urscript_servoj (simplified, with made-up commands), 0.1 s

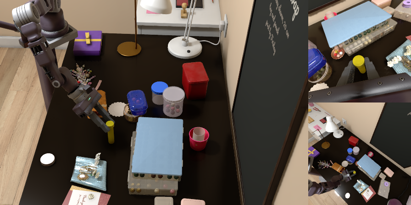R joints 44 63 22 100 101 18 20, 597 -100 93, 62 28 -73, 42 -91 0, 29. Camera 1515 -739 1278, -52 50 -69, 68 73 1
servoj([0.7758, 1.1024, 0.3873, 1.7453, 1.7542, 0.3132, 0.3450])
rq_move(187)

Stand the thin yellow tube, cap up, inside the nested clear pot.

servoj([0.7833, 1.0227, 0.4234, 1.7689, 1.6269, 0.2801, 0.5106])
rq_move(199)
